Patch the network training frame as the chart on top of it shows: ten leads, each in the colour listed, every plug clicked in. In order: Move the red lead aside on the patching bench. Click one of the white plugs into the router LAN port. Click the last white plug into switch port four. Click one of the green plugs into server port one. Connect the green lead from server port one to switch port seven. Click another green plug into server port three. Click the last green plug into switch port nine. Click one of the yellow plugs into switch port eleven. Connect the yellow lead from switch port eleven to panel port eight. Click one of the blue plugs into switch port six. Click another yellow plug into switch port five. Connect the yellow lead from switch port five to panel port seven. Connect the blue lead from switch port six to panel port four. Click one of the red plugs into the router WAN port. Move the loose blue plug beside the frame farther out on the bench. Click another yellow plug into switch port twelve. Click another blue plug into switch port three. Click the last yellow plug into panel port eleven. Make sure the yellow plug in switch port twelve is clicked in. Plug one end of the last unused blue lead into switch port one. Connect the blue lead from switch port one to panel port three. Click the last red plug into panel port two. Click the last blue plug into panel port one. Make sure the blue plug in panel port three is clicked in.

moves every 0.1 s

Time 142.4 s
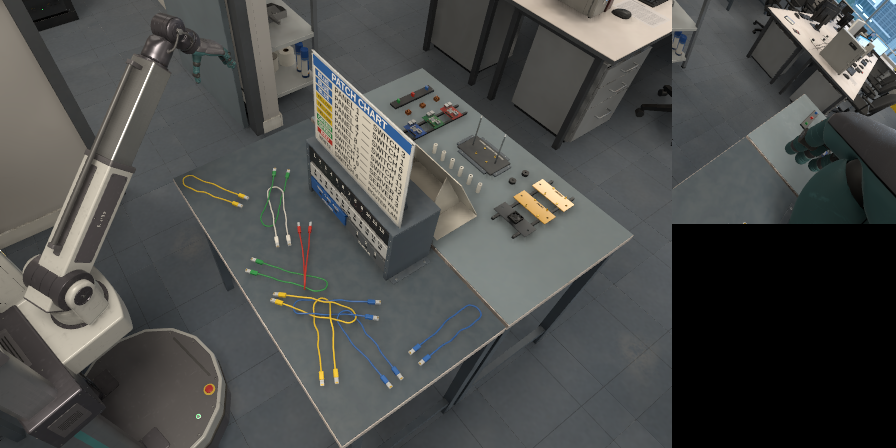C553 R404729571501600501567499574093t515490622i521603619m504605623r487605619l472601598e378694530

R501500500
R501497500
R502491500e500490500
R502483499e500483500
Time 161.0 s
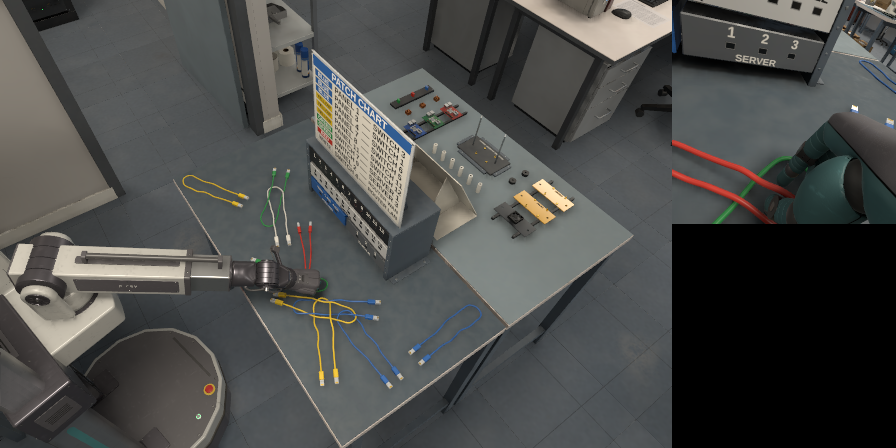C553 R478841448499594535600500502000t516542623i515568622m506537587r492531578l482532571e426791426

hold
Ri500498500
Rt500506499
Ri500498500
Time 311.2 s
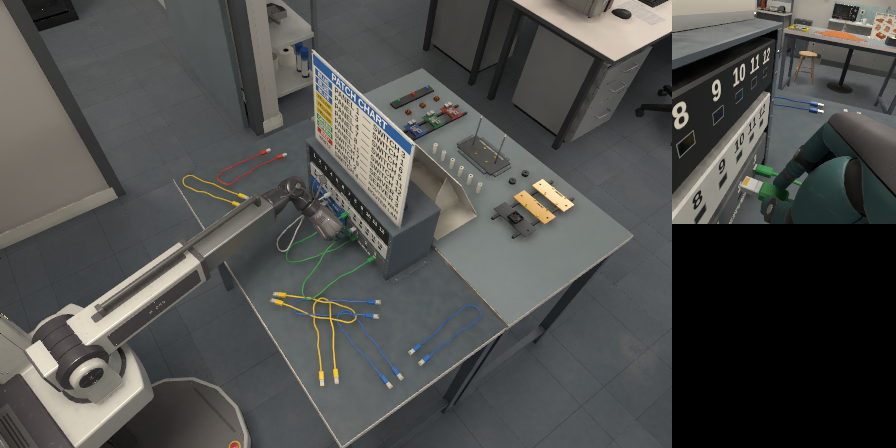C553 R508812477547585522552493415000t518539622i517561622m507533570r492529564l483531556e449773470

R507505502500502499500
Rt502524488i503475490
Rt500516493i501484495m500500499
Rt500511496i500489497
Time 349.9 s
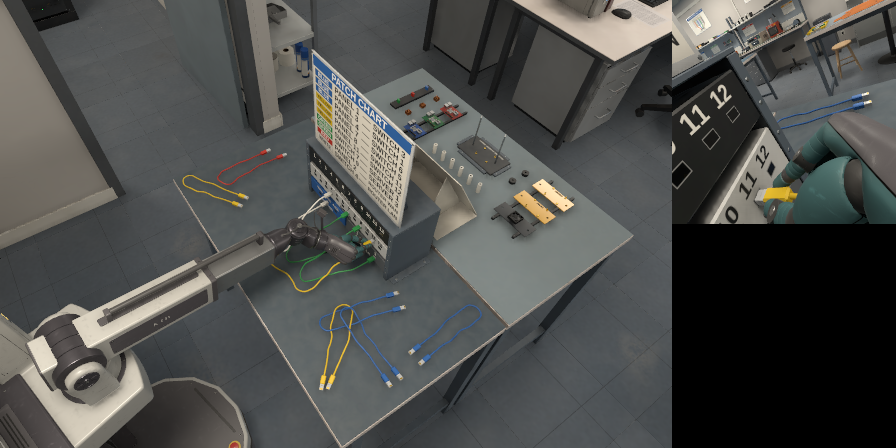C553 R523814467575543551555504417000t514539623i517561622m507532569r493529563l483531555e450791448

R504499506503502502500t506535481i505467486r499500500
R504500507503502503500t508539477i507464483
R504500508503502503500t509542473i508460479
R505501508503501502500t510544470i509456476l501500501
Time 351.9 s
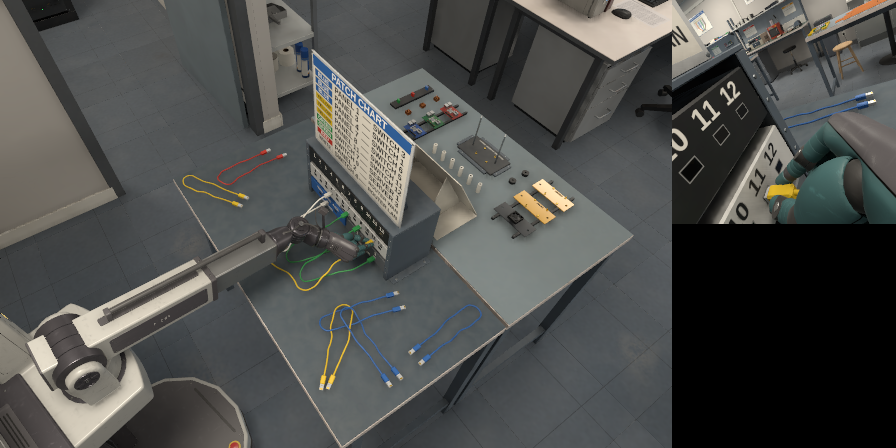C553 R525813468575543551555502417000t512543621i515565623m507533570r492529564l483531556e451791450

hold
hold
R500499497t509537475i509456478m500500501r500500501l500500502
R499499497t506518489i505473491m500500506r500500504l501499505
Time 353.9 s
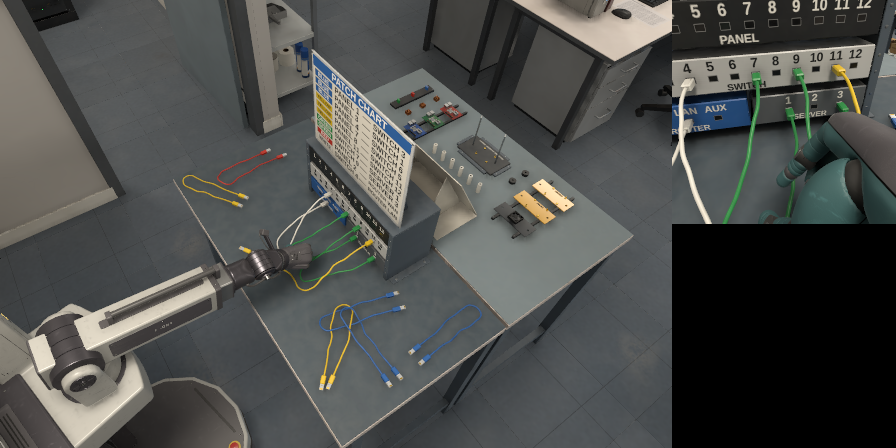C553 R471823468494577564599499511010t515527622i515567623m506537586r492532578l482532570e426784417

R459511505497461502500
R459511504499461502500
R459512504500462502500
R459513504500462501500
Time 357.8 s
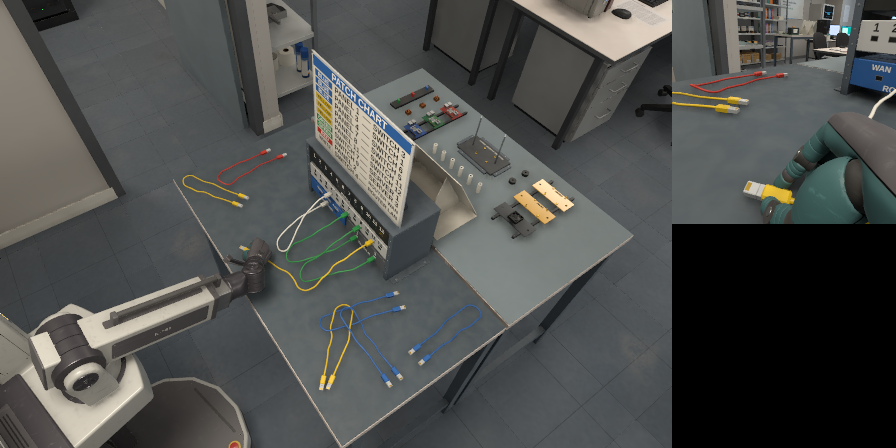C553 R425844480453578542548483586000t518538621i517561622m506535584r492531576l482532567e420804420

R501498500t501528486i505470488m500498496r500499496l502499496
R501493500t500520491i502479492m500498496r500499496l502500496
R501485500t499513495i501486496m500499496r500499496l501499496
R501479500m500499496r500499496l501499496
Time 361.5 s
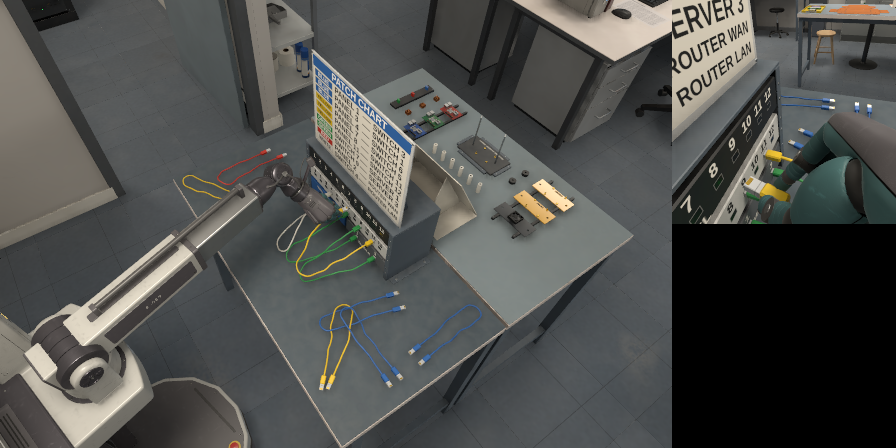C553 R503793483549578539555507417000t520538622i516560622m507533570r492529564l483531557e444757467

R509505505
R501501500t499528486
Rt497520491i504479493l501500500
R501501500t496513495i502487496
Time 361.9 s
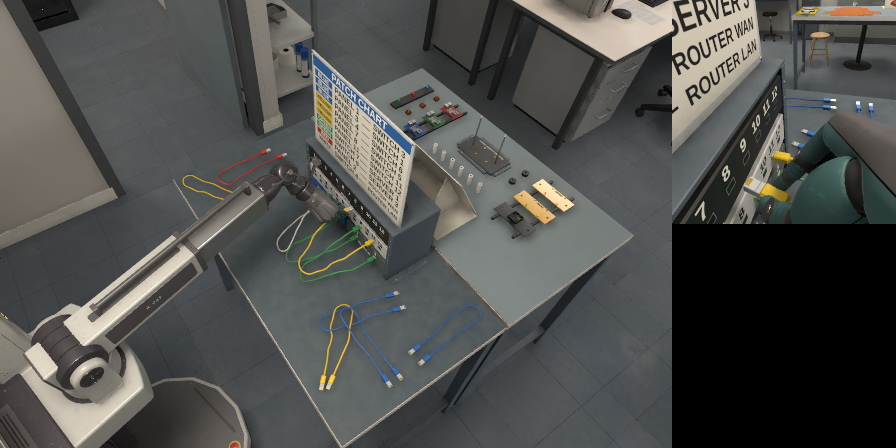C553 R505795485551577538553506415000t520538622i518560622m507533570r492529564l483531556e445759470

hold
Rt501513495
R501500500499498500500t503511496i500487497
R503500501498494500500i502489497
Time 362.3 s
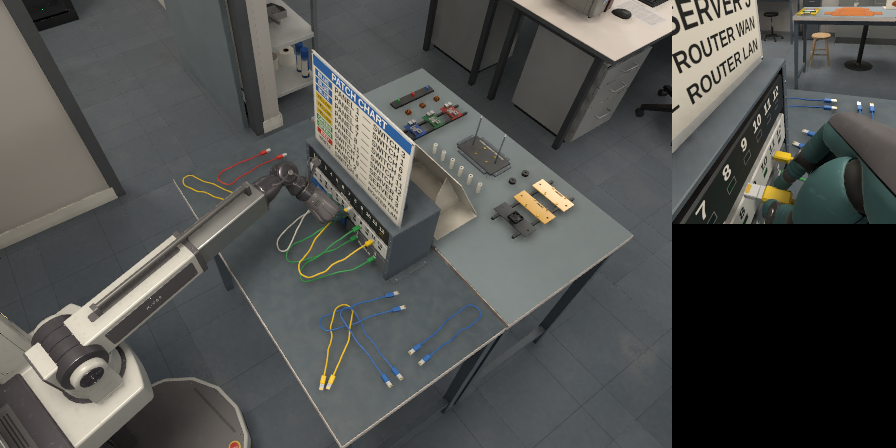C553 R505795485550578538554506416000t516537622i516561622m507533570r492528564l483531556e445759470

R504500501497492501500t502510496
R504500501497492501500i501491498
R503500500498495500500t501510497
hold
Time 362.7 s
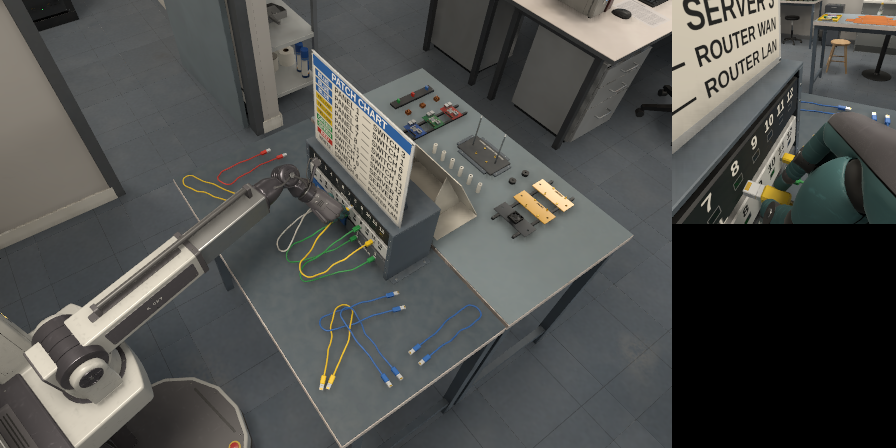C553 R506795485546580540562503422000t517536622i516560622m507533570r492528564l483531556e446759467

Ri501492498
hold
Rt501510496
hold
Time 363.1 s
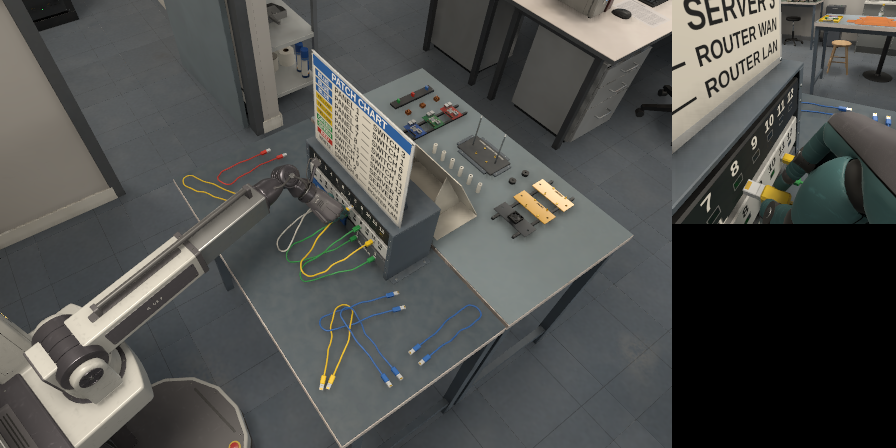C553 R506795485546580540563503422000t518536623i516561622m507533570r492528564l483531556e446759467

hold
R503500501t501509497
R506500502
R506500502
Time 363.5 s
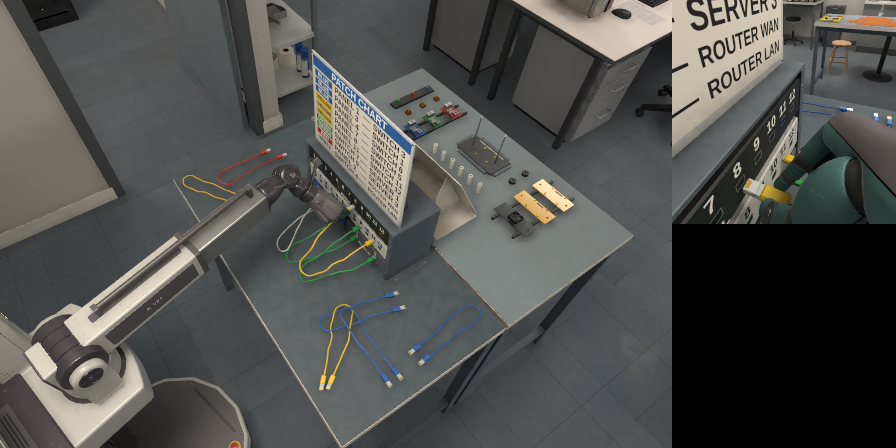C553 R507795486546580540562503422000t518536622i516561622m507533570r492528564l483531556e447759468

R504500502
hold
R502501501
hold
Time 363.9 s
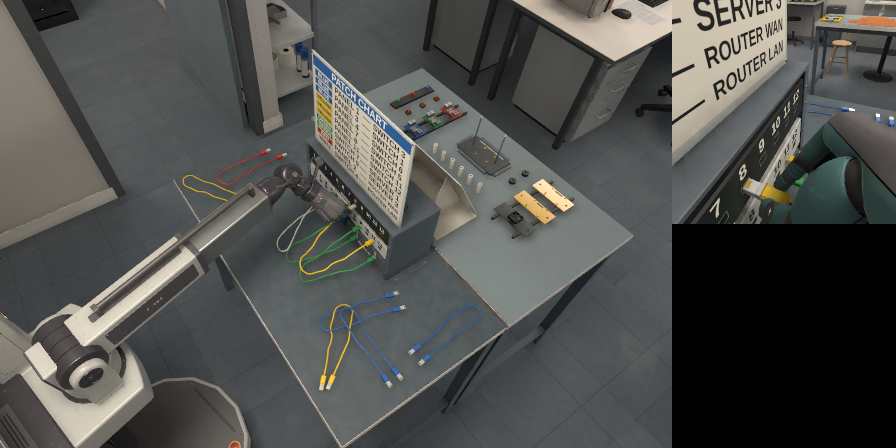C553 R508795486546580540562503422000t518536622i516560622m507533570r492528564l483531556e448759469

R502501500
R503501499l500500501
R503499500
R502498501t501512496i501490498
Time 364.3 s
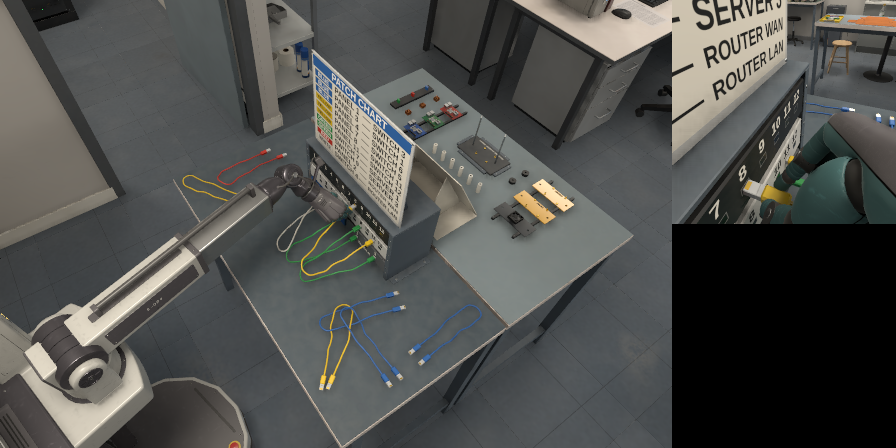C553 R509795486546580540563503422000t518536622i516560622m507533570r492528564l483531556e449759468

R501499502t502514495i502488497
R502500502t502516494i502486496
R502502502t502518492i502484495
R502502500t502516494i502486496
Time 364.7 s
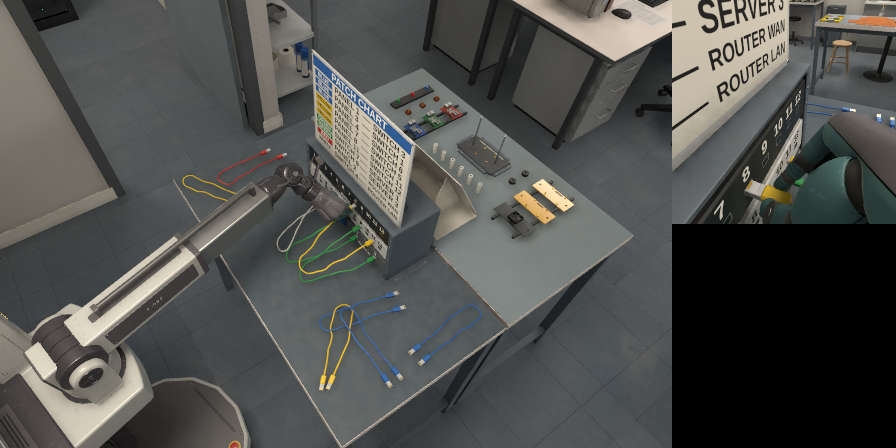C553 R509795487546580540562503422000t518537622i516560622m507533570r492529564l483531556e449759469

R503502500t502517493i503484495
R503501500t502518492i503481494
R503499501t502519492
hold
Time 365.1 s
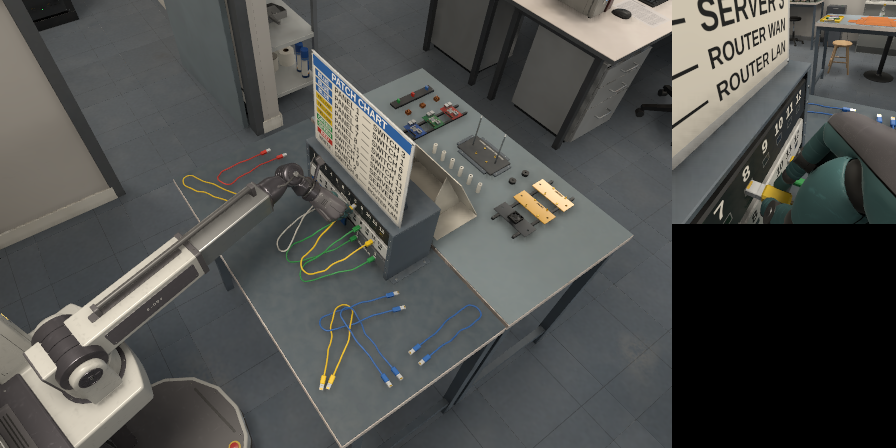C553 R509795487546580540563503422000t518537622i516561622m507533570r492529564l483531556e449759469

Rt503518492
hold
hold
hold
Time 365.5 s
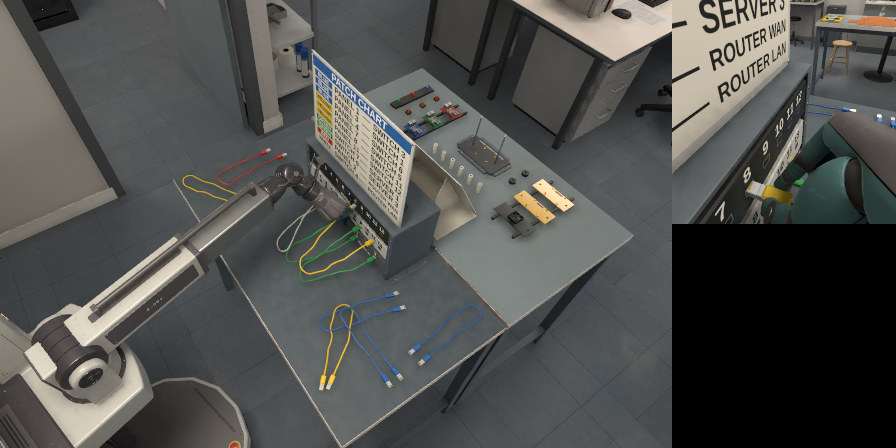C553 R509795487546580540563503422000t518537622i516561622m507533570r492529564l483531556e449759469

hold
R501500502501504497500t504523490i504476492m500500501l501500501
R501499504502508493500t506535480i508464483l501500502
R501501503507506487500t507540474i509459477l501500501
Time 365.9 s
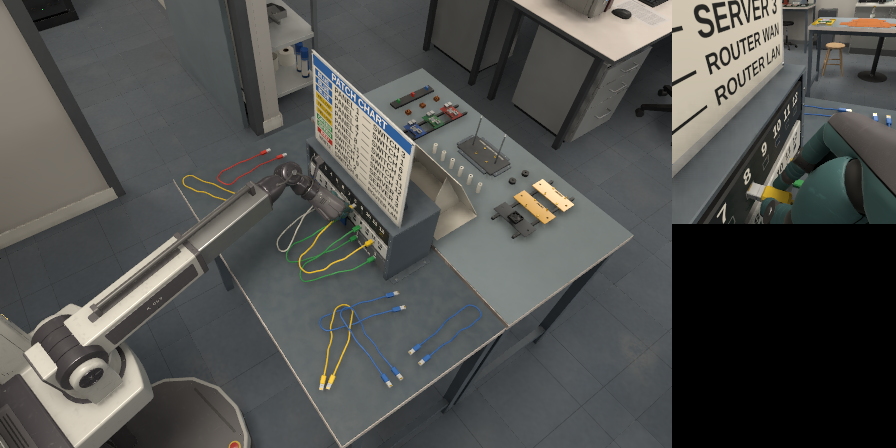C553 R509794487552577538558501419000t518537622i517560622m507533570r492529564l483531557e448760471

R500503501513502480500t507542472i509458475
R500504500516501477500t506540476i509461479m500500499
R500503500516501478500t506536479i508464482
R502501501511501487500t505530485i506471488l501500500
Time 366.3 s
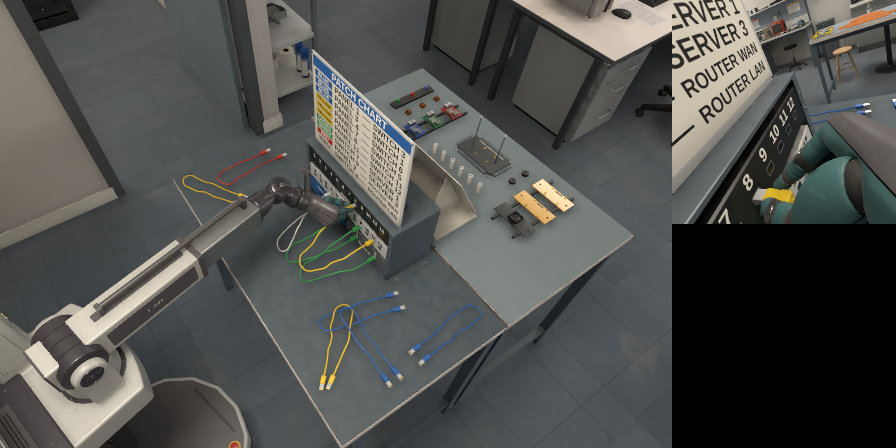C553 R509795488572548550556501417000t518537622i516559622m507533570r492529564l483531557e439773466

R504501502506501496500t506534481i507468485
R505499504503502501500t502532483i506470486
R505499505503502502500t503536480i507466484
R504500507504502502500t505539477i508462480l500500501
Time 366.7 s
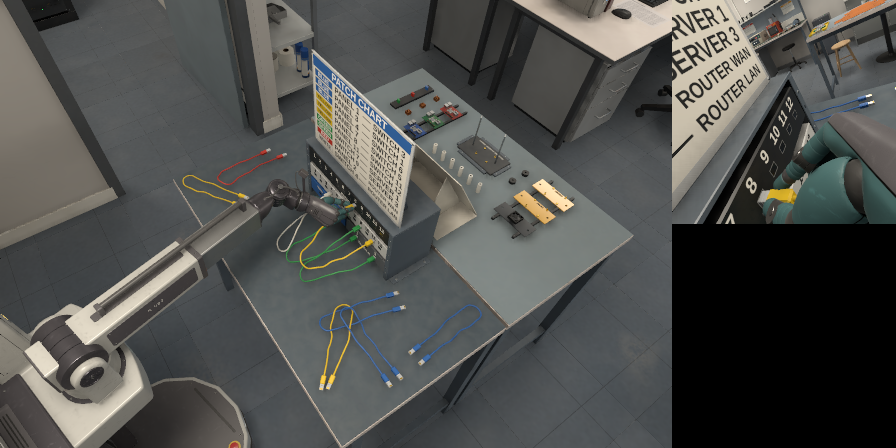C553 R510794488575543551554506416000t515538622i516560622m507533570r492528564l483531556e439774467

R504501508504502503500t507542473i509458476
R506502507t508542471i510455474
R508503505502501502500
R509502503
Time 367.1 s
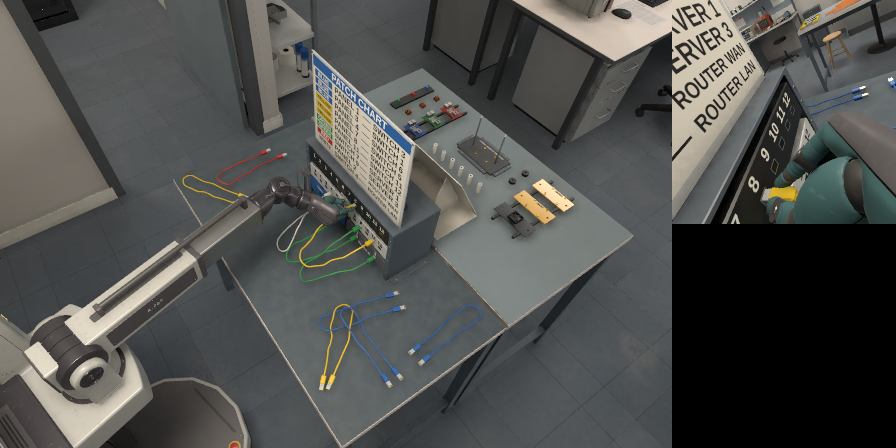C553 R510795489575543551551511415000t513541621i516562622m507533570r492528564l483531557e441773469

R508500502502500501500
R507500504501500501500
R505500506
R504501508
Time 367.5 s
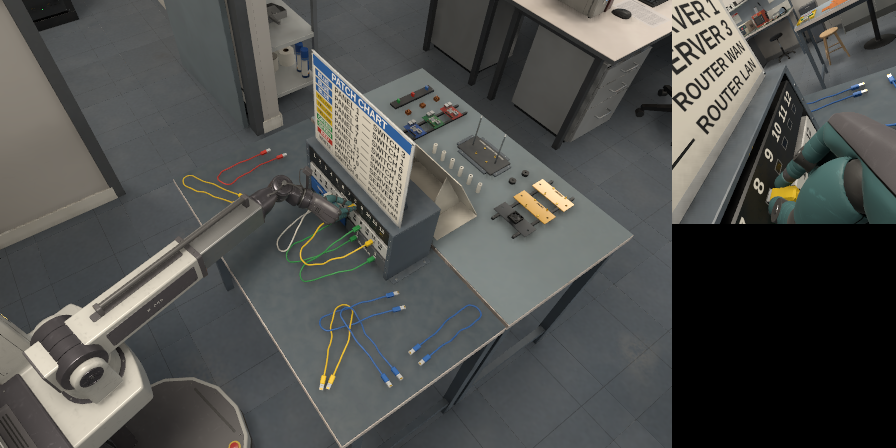C553 R511794490575543551551513415000t512541621i516563622m507533570r492529564l483531557e442772469

R504502508
R505503506t510538473
R506503504
R506502503
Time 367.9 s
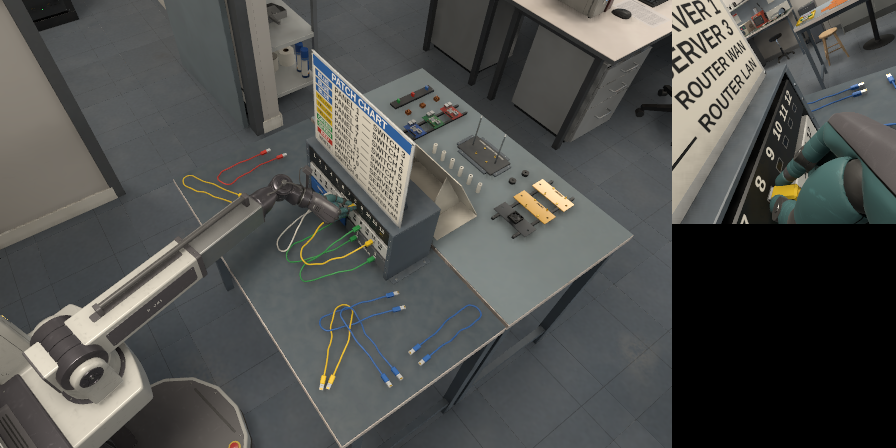C553 R511794490575543551550513415000t512543620i515565623m507533570r492529564l483531557e442772470

hold
hold
hold
R504503500495496497500
R503503497490494494500
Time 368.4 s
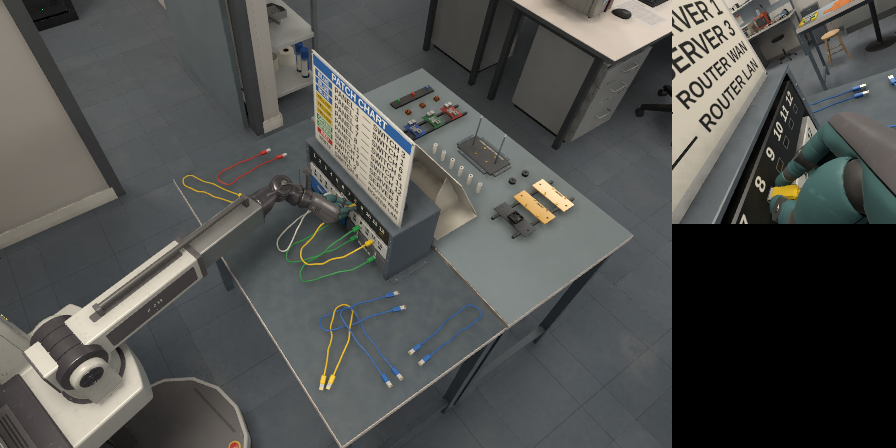C553 R511794490575543551551512415000t512543620i515564623m507533570r492529564l483531557e441773469

R501502496493495495500
R500501496
R500501496
hold
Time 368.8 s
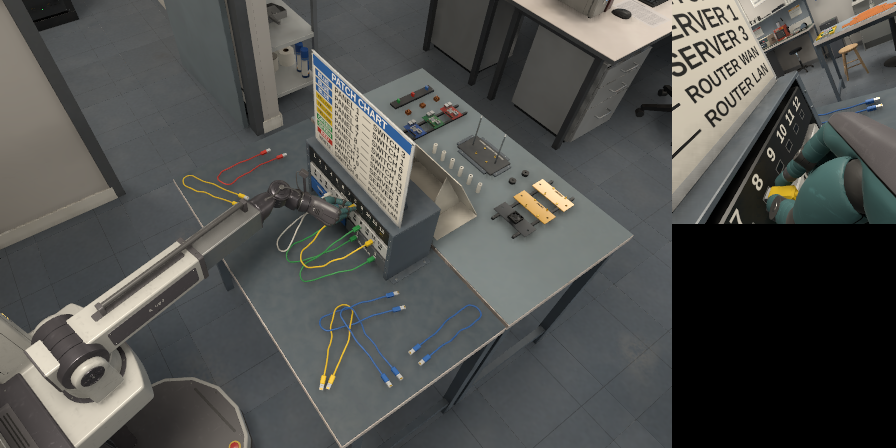C553 R511795490574542552557502418000t515542621i515564622m507533570r492529564l483531557e440775467

hold
hold
R500500497t506535477i509456477m500500502r499500500l500500502
R499499496t503517491i505473491m500500506r499501505
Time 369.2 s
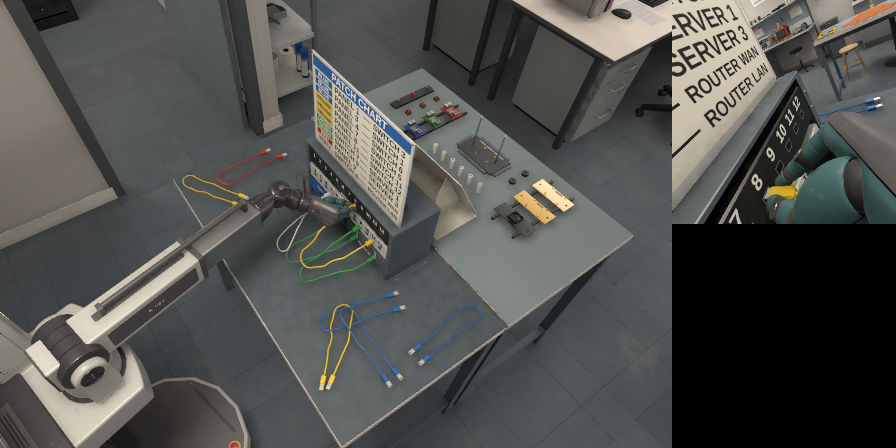C553 R511795489574542552557502418000t515542621i516564622m507533570r492529564l483531557e440775467

Rt501495499i501495499m499502509r499502512l500500508
R498499496t500487501i499505501m499502509l500502512
R497497496t500487501r500502508
R496495496t500489501i499507501m500501503l500502507
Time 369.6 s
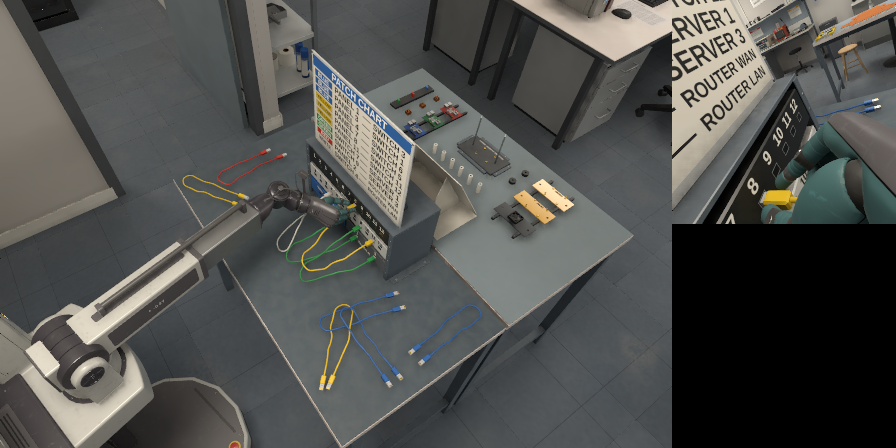C553 R510794488574542552556502417005t515530622i515566623m506534580r491531576l482532568e439775466

R491491491499501501500t500497500i500502500m500501503r500501502l500501502
R487489482500503501500m500501503l500500502
R492499467500509503500t500502500m500501503
R501512455500516506500m500501503
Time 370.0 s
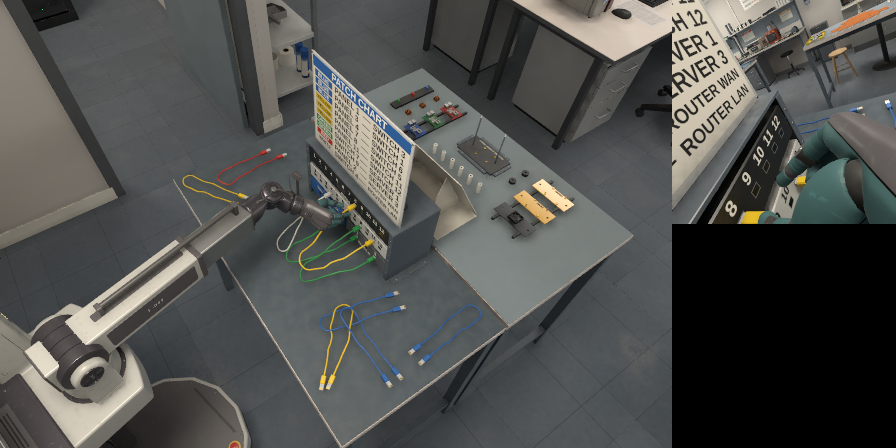C553 R506791479577544547551503414010t515527622i515567623m506536584r491532579l482532570e435772461

R508520450501519508500
R510522450501520508500m500500502
R512522450500521508500
R513523450500522508500m500500501
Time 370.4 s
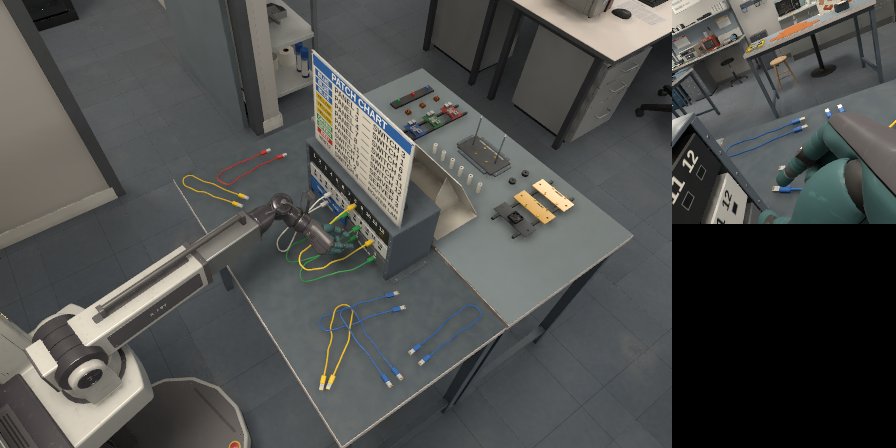C553 R510800457581553524524509403009t515528622i515568623m506536586r491532579l482532571e442774454

R514523450500522508500
R515523451500521508500
R514523451500521509500
R514523451500521509500
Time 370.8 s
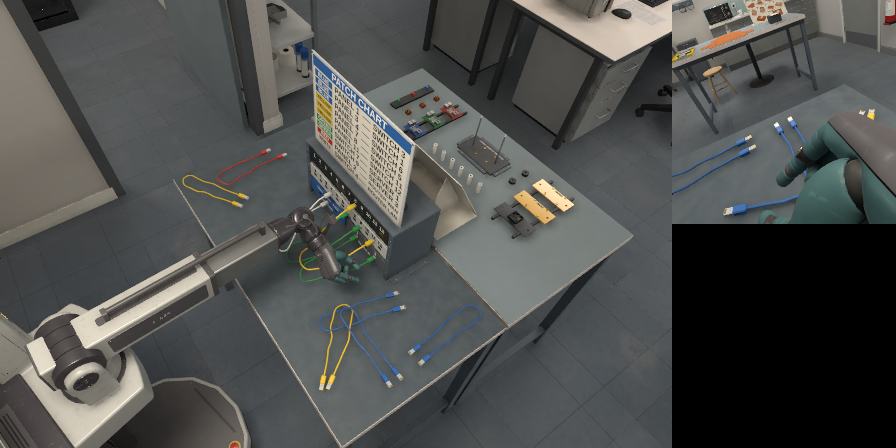C553 R515811434578562500491510401009t515528622i515568623m506536587r491532579l482532571e456778447

R514522451500521508500
R514523450500522508500
R515523450500522508500
R516523451500521508500
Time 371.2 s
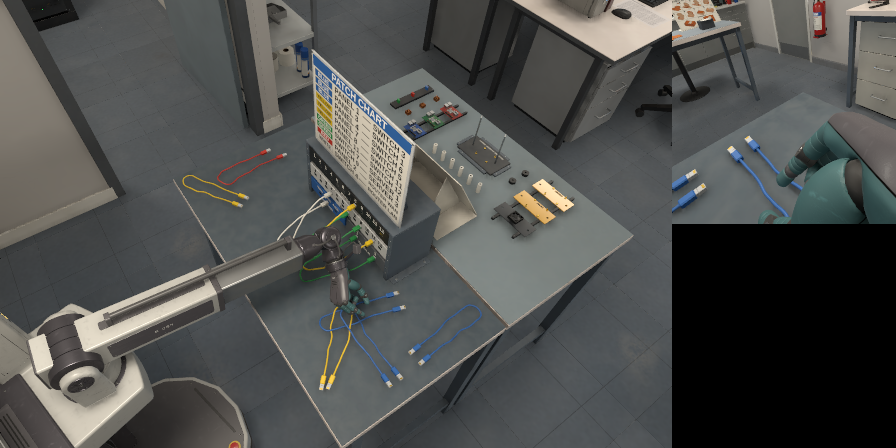C553 R520820414569570479464508407009t515528622i515568623m506536587r491532579l482532571e475784437

R516523451500521508500
R515522452500520508500
R513519457500518507500
R511515465500515506500
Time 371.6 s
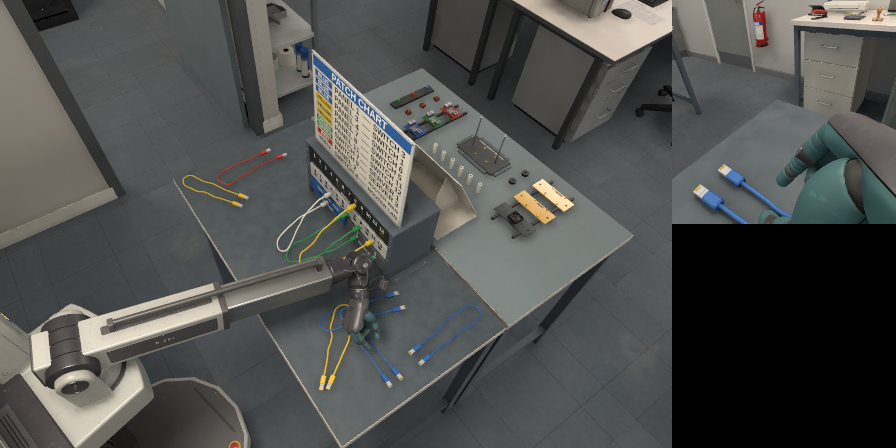C553 R527831390549577460434502425009t515528622i515568623m506536587r491532579l482532571e495791424

R506509480500509504500
hold
R500500500500500500500
hold
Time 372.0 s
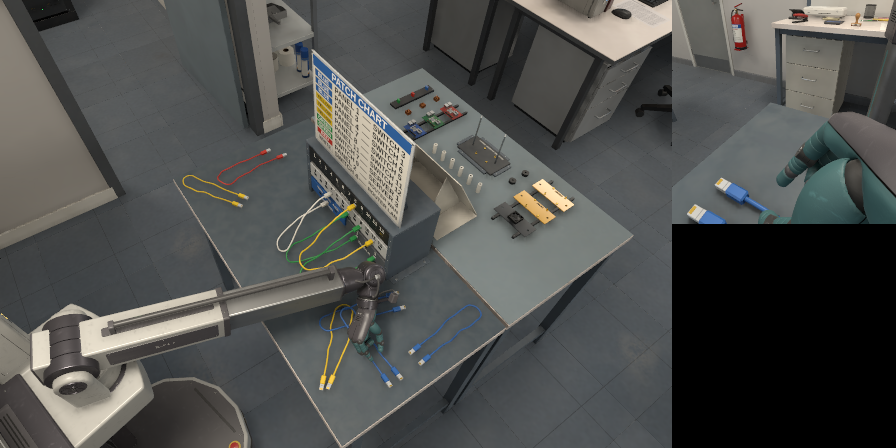C553 R528833384543579456429500430009t515528622i515568623m506536587r491532579l482532571e501793420

R501501499
R505505492500502500500
R510510484500505500500
R513512480500506500500
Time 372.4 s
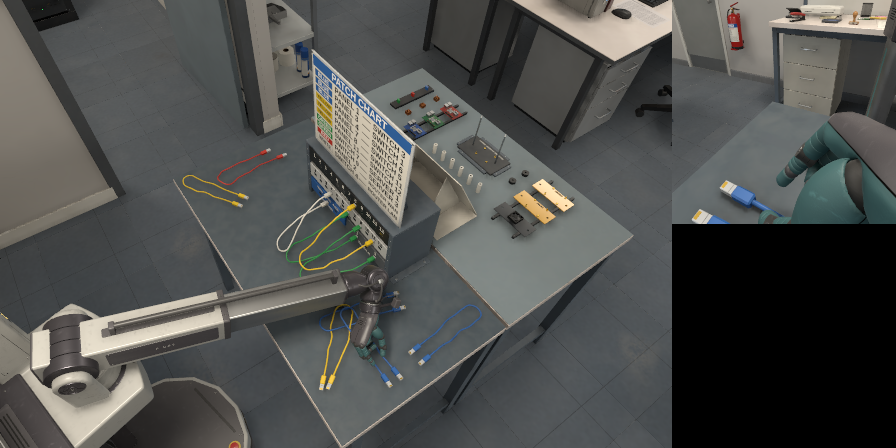C553 R530835381541579455426500433009t515528622i515568623m506536587r491532579l482532571e504795417

R513513480500505500500
R510516484500504500500
R507518488500503500500
R504514495
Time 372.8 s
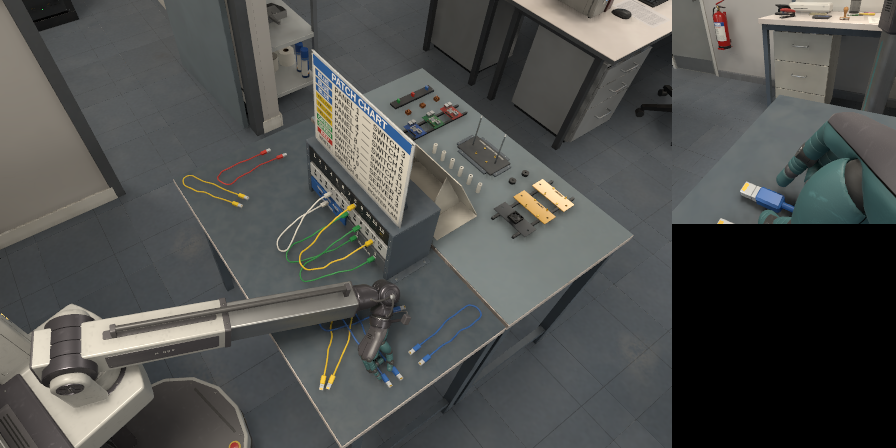C553 R535842373538579452422500438009t515528622i515568623m506536587r491532579l482532571e511801410

R501508499
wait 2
Rt498499500
hold
Rt498501500i500501500
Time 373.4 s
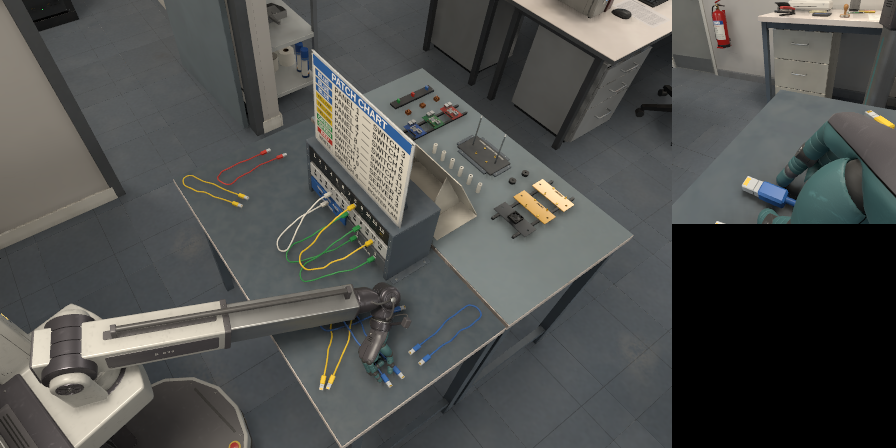C553 R535844373538579452422500438009t516528622i515568623m506536587r491532579l482532571e512803410

Rt499504500i500498500
hold
Rt499505500
R501501500i500496500
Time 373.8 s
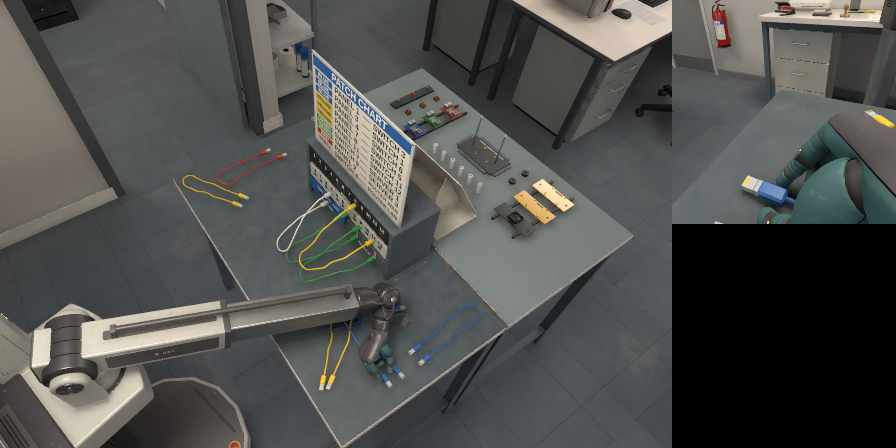C553 R535844373538579452422500438007t517529622i515566623m506536587r491532579l482532571e512802410

Rt498506500
Ri501496499
Rt499506499i501495499
Rt498507499i500499500
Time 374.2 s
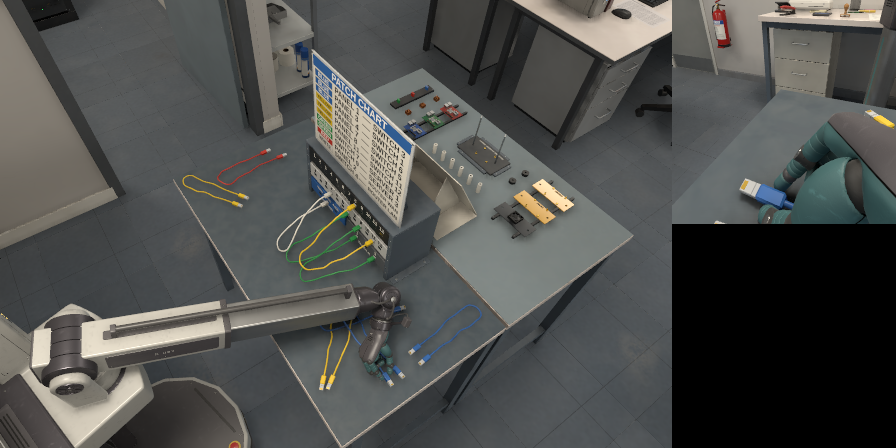C553 R535844373539579452422500438001t517532623i516561622m506536587r491532579l482532571e512802410

Rt498507499i499503501
Ri499508501
Rt498507499
Rt498507499
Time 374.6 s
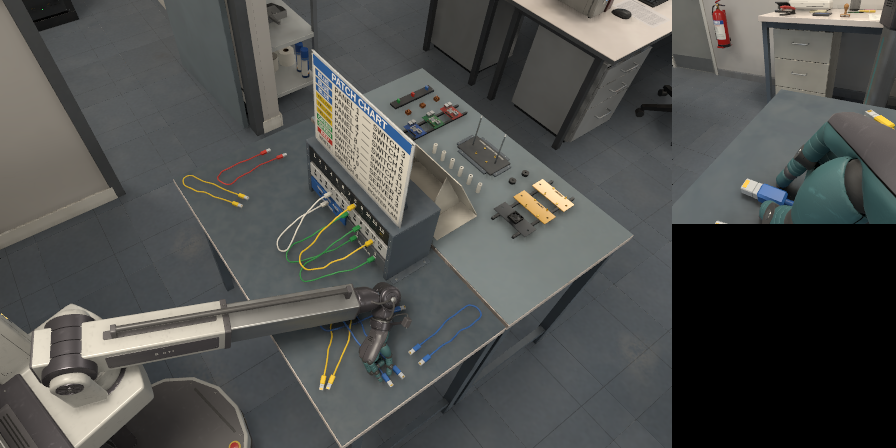C553 R535844373539579452422500438002t517535623i515567623m506536587r491532579l482532571e512802410

Rt498507499i500501500
Rt498507499
Rt498505499i500498500
Rt499512494i502487498m500499498r500499497l501500499
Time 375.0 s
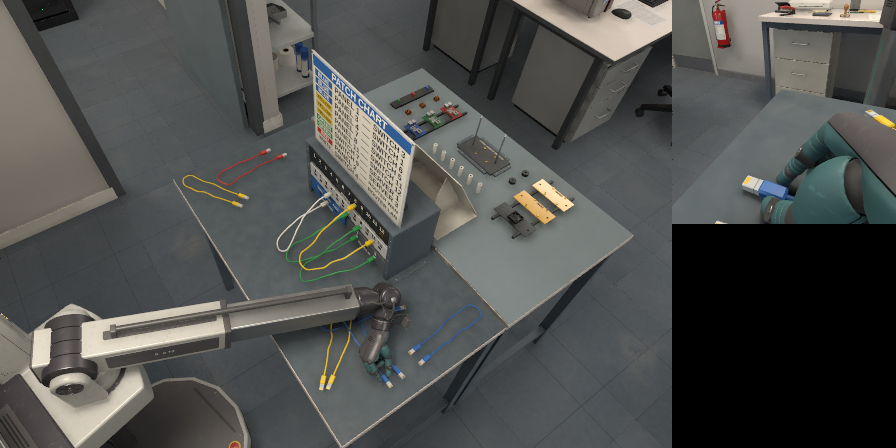C553 R535844373538579452422500438000t518539623i515567623m506536587r491532579l482532571e512802410

Rt501523488i504475494m500498496r500499496l501499496
R500501500t502530483i505468489m500498496r500499496
R500502500t501523489i503479494m500498496r500499496l502499496
Rt501524487i503478493m500498496r500499496l502500496
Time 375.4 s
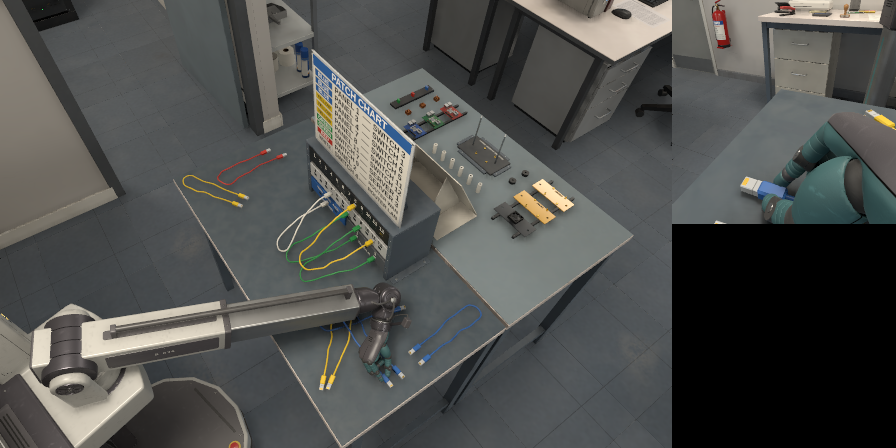C553 R535844373538579452422500438000t518540622i517563623m506534583r492530574l483531566e512803410

R500497500t501526486i503474491m500498496r500499496l502500496
R500490500t501529483i503471489m501499496r500499496l501499496
R500482501t502525487i501473491m501499496r500499496l500499496
R500477501t502517492i500483495m501499496r500499496l500499496
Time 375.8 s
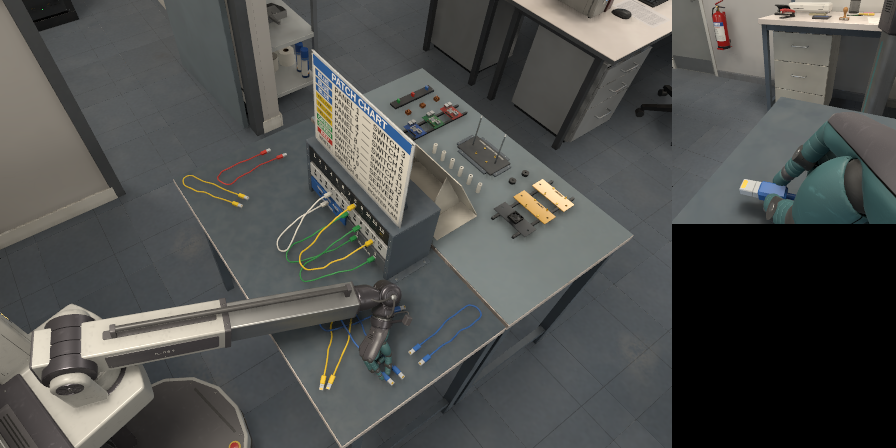C553 R535839373538579452422500438000t517541622i519564623m507534580r492529570l484530560e512799410

R500479500t501513495i499488497m500499496r500499496
R500483500m500499496r500499496l500501498
R501491501t501513495m500499496r500500496
Rt502513494m500499496l500501499
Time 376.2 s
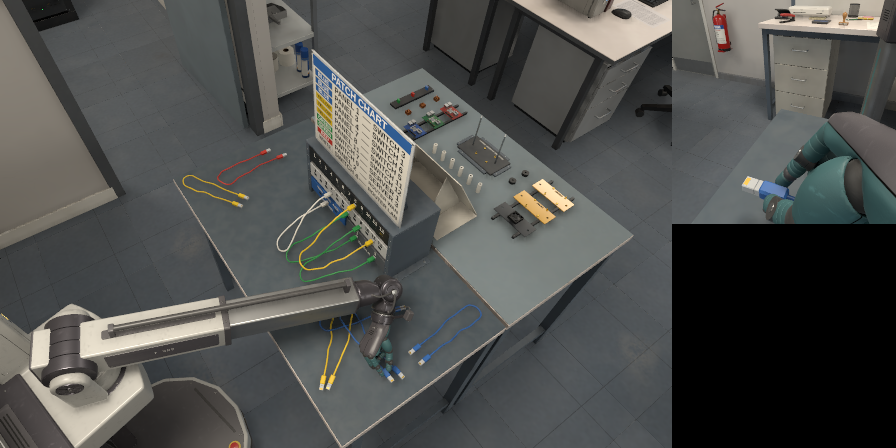C553 R535833373538579452422500438000t517541622i515565623m507533576r492528566l483531557e512793410

Rm500499496r500500497
Rm500499496r500500497
hold
R499498501m500500497
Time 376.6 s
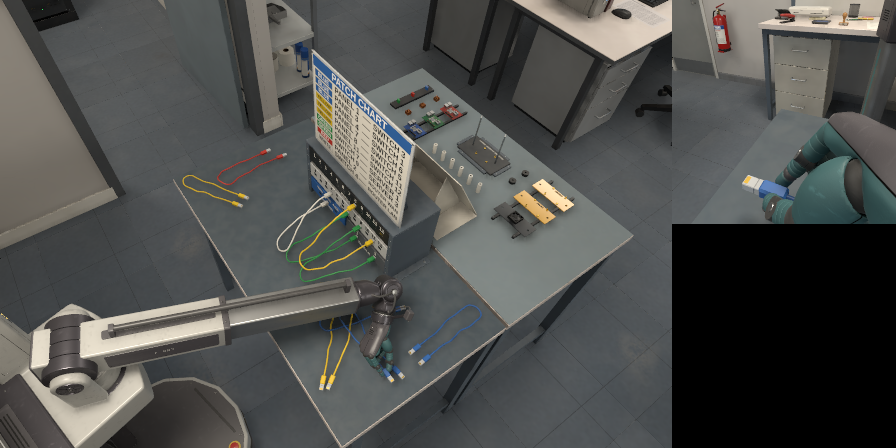C553 R535833373538579452422500438000t518541622i515565623m507532572r492528564l483531556e512793410

R493487506500497500500
R487474513500493500500
R482464517500491500500
R479459519500490500500
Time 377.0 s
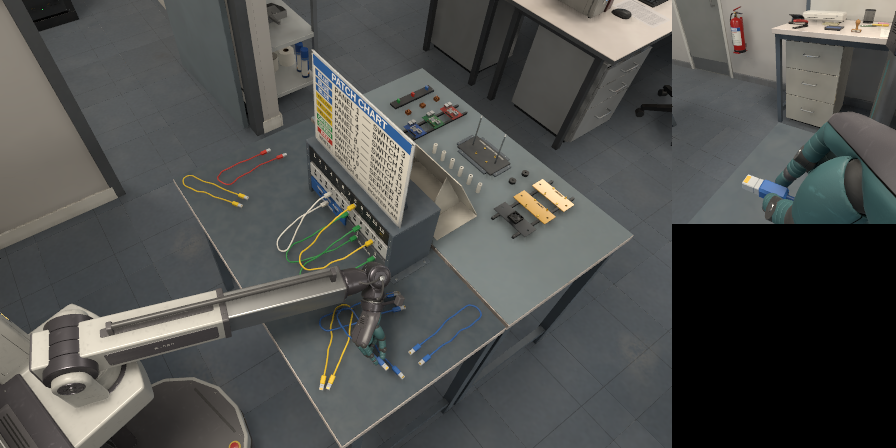C553 R529821378543579457429500430000t518541622i515565623m507532571r492528564l483531556e503784414

R476459522500489500500t501514494i502485496
R474462524499489500500t501517492i503482495
R470469527499489500500t501520491i503479494
R466477530500490500500t502522489i504476493
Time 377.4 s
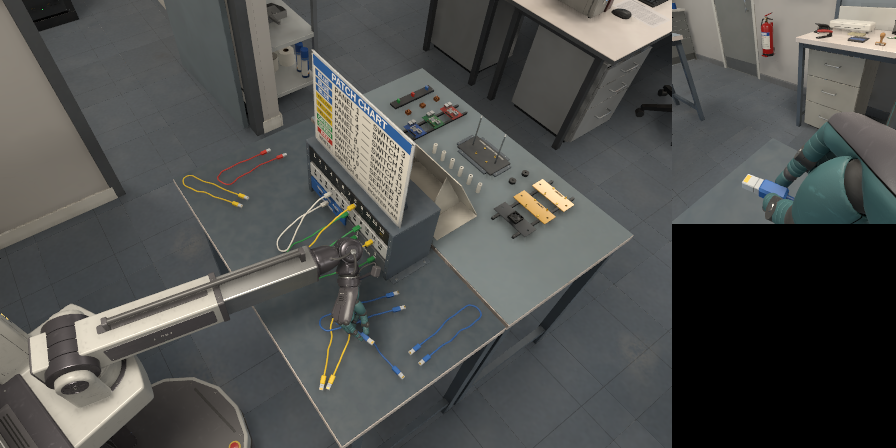C553 R516805390550579465442500418000t518542621i515565622m507532571r492528564l483531556e485770421

R463482531500491500500t503525487i505473491
R462484532500491500500t503527485i506469489
R462485532500491500500m500500499
R462485532500491500500
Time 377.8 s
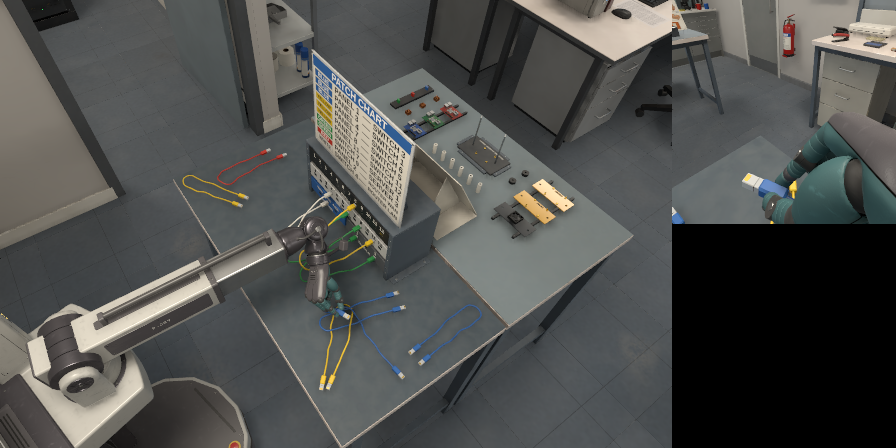C553 R499798404555579472454501411000t518542621i515564622m507532570r492528564l483531556e463763430

R463486532500491500500
R463485533499491500500
R464483533499491500500
R465482533500490499500
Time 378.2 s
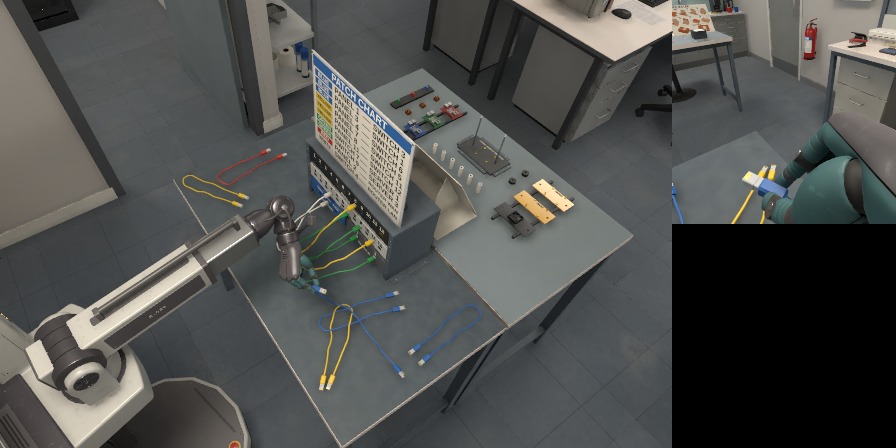C553 R483791419559578480468500405000t519541622i515564622m507532570r492528564l483531556e443758439

R466480532500490498500
R466479532499490497500
R468475531499490497500
R472470528499491496500
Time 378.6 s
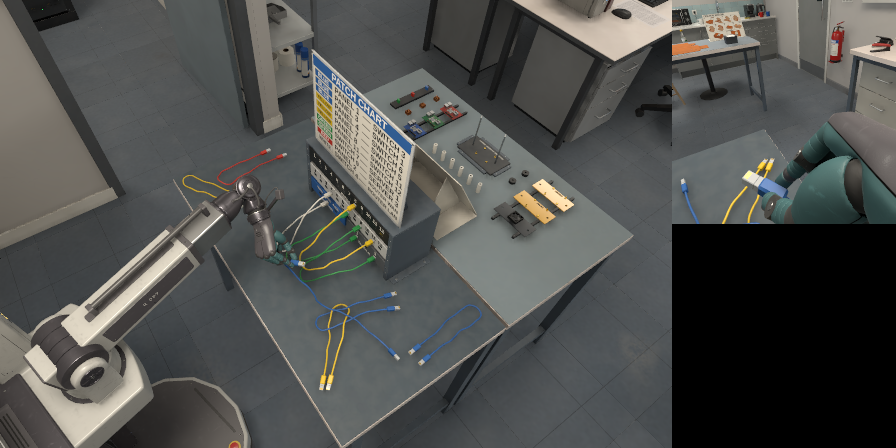C553 R468780433566575488483500402000t519541622i515564622m507532570r492528564l483531556e423751447

R481462519500493495500
R490454511500494494500
R496450505500495494500
R499449503499496493500
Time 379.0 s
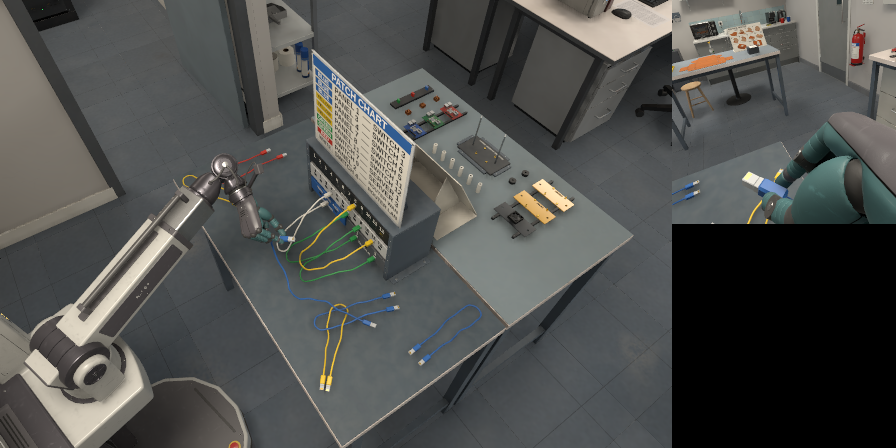C553 R463759438573569494492501400000t519541622i515564622m507532570r492528564l483531556e413737449

R500448502499496493500t501527485
R500448502500496493500
R500448502500497493500
R500448502499497493500
